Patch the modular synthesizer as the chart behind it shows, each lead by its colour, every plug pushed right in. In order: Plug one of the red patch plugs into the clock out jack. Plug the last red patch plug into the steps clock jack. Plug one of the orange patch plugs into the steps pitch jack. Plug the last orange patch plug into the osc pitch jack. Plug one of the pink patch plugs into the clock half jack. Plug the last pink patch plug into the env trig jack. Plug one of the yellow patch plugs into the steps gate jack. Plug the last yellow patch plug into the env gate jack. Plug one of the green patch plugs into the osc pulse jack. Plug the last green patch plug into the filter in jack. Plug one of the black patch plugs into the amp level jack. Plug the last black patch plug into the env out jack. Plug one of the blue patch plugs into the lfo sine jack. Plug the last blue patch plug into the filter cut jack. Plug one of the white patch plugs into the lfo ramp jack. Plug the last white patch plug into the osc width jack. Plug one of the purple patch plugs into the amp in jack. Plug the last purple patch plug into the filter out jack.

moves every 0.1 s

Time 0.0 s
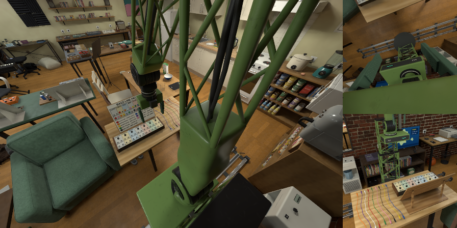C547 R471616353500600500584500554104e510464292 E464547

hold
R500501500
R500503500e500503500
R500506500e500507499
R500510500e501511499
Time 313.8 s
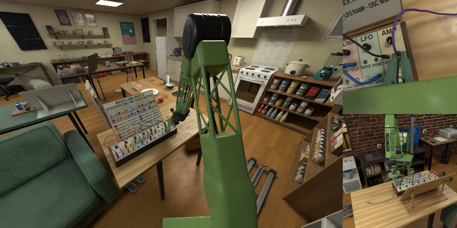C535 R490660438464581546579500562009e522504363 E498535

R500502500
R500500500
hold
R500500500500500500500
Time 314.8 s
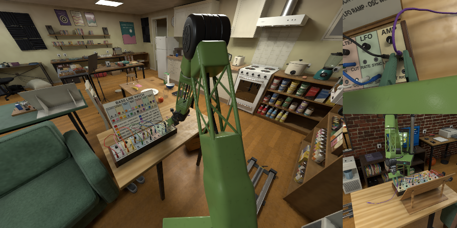C535 R490660438464581546579500562018e522503363 E498535

hold
R501498499
R503494496499500499500
R507486491
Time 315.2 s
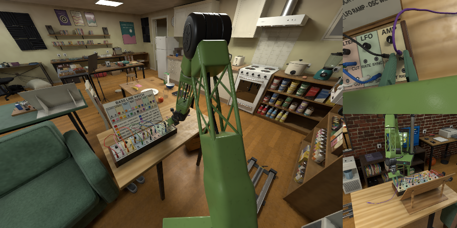C535 R491659437465582545579500562019e523502361 E498535

R513477484
R519468477
R523464472
R522469476499498498500
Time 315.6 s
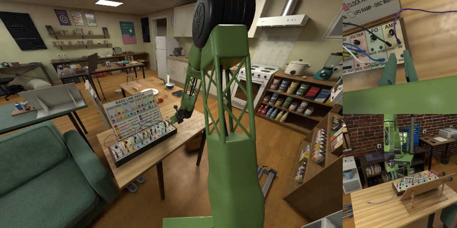C535 R498647428465582545579500562019e529492347 E498535

R517479489498496495500
R512489499497496494500
R510493503497496494500
R509495505498496494500
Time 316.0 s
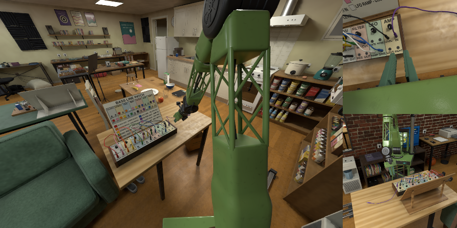C535 R505640426469586541575496566019e532487339 E498535

R507497507498496494500
R506498509498496494500
R505500510498496493500
R504501511498496493500
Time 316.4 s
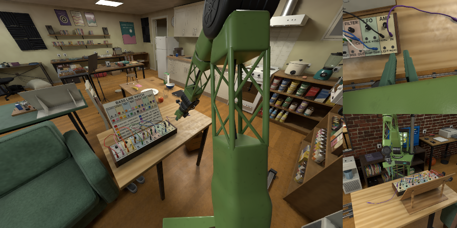C535 R507639429474590536570491571019e532488340 E498535

R504501510498495494500
R505501511497495494500
R505501512497495493500
R505500514498495492500
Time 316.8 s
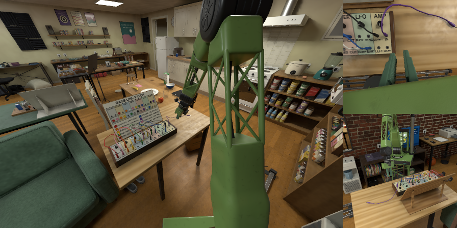C535 R509639434481593531563488576019e531490343 E498535

R507500516497494490500
R508501518496493489500
R508502521496492488500
R510501525496490486500
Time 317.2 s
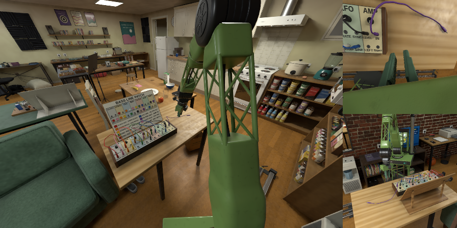C535 R513639442493597524553483583019e529493349 E498535

R512501531494488483500
R515501536493486480503
R516500539493485478500
R517502541493484477500
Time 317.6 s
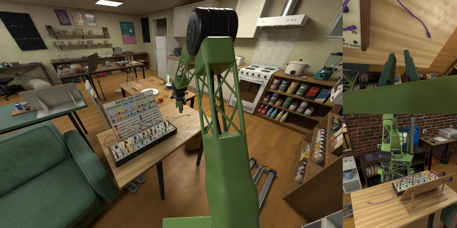C535 R519639457516598515529481594022e524502361 E498535

R516508541492484476500
R516516540492484476500
R515526538493484476500
R514532534493484477500
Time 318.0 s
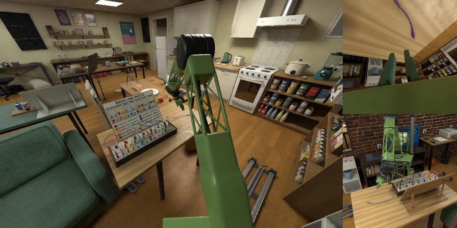C535 R526646474546588511500488599022e516518379 E498535

R511534531493485479500
R510529526494488483500
R507521517496491488500
R504511509498495493500
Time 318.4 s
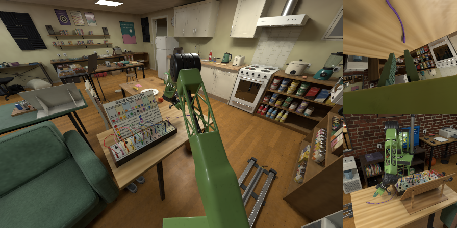C535 R531657485564576514480499598022e511534391 E498535

R501505503500498497500
hold
hold
hold
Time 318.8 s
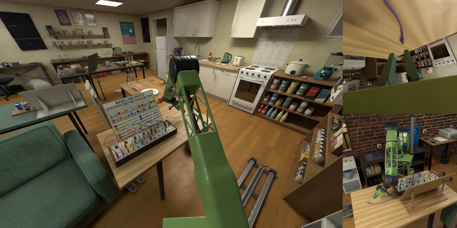C535 R531659487566574515479500598022e510536393 E498535

R507504503500501497500
R515508506501504493500
R525517511501507489500
R531522514502508486500
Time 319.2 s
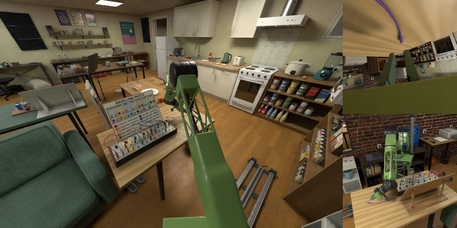C535 R537662489573567511484501599022e510542398 E498535

R526525512502506488500
R516523507501504493500
R507516503
R502512501500500498500
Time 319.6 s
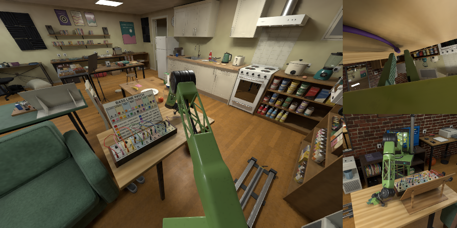C535 R545672492581558507491501600022e511555406 E498535

R500505499500500499500
hold
hold
hold
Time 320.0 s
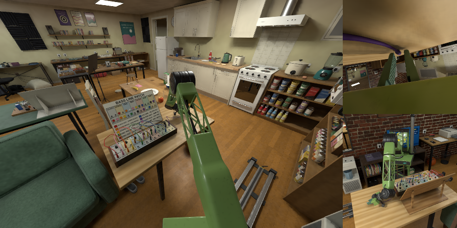C535 R545673492581558507491501600022e511556407 E498535

R499501499500500500496
R499502498501500500478
R499502498
hold
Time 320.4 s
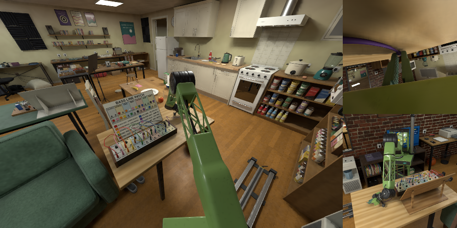C535 R545674492582557507491500600010e510556407 E498535

R500501500
hold
hold
R500497500
R500491500500501501500
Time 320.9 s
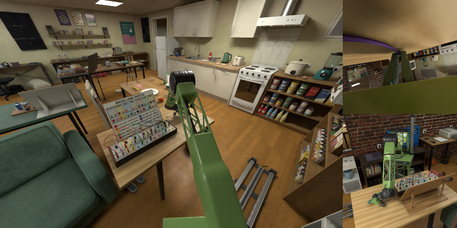C535 R545673492581558507491500600009e510556406 E498535

R499480500501502504500
R499470499503503507500
R498460497505506512500
R496458493507508516500
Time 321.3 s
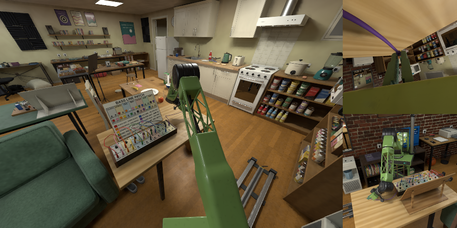C535 R544659491573568506499493600009e514545401 E498535

R494464483508510519500
R492474473508511521500
R490484463509512523500
R488491456509512524500
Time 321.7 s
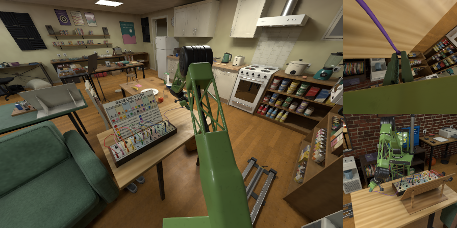C535 R541649480554584506516483597009e521525386 E498535

R488493453509512524500
R488494454509512524500
R489493458509511523500
R490494464507510520500
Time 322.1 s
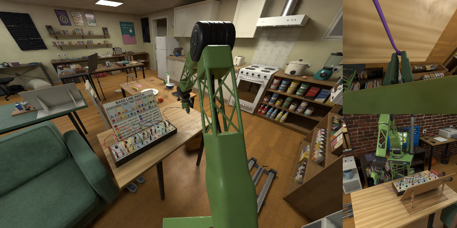C535 R535646461524596513539478590009e530507369 E498535

R493496474505507514500
R496498484503504509500
R498499492
hold
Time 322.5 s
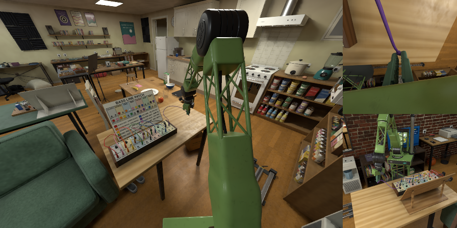C535 R533645453511598517548480585009e533501361 E498535

hold
hold
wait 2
B499502500
B493509497
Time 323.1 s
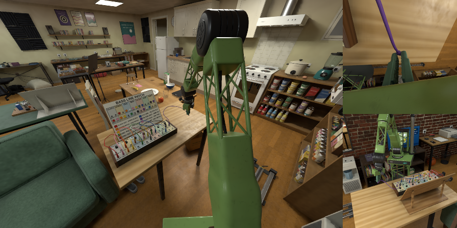C535 R533645453511598517548480585009e533501361 E498535

B483520493
R500499499 B474532490
B468540488
B465542487
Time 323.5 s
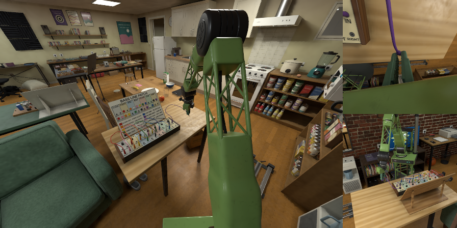C535 R533645453511598517548480585009e535501363 E498535

B467538488
B474531490
B483520493
B492508497
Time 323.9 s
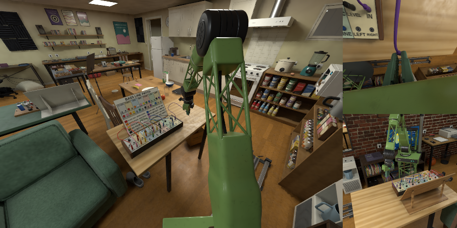C535 R533645453511598517548480585009e534501362 E498535

hold
hold
hold
hold
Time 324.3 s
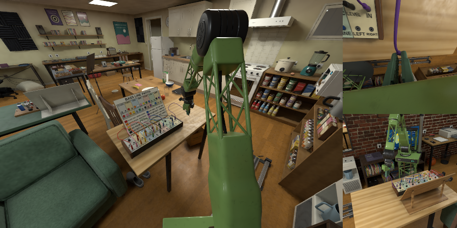C535 R533645453511598517548480585009e533501361 E498535

hold
hold
R499500500501501503500
R497500499502503506500
R496500499504504510500
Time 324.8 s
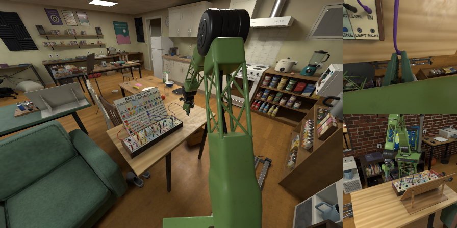C535 R533645453507598518551481584009e534501360 E498535

R494500499505505514500
R495499499506506515500
R495499500505506514500
R495499500505505513500
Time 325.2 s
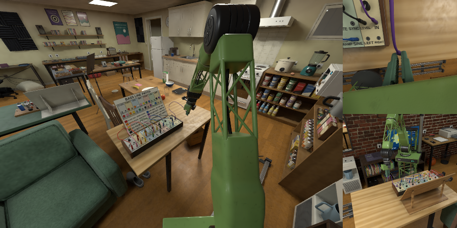C535 R530644453489596526561486578009e539499358 E498535

R496499500505504512500
R495498499504504511500
R495499498504505510500
R494498497504505510500
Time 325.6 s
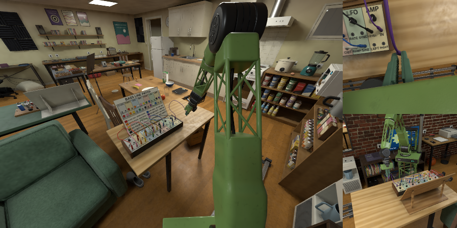C535 R528644452477592532567491573009e543498357 E498535

R492498495504504510500
R489499493504503510500
R486499489504504510500
R479498480503503508500
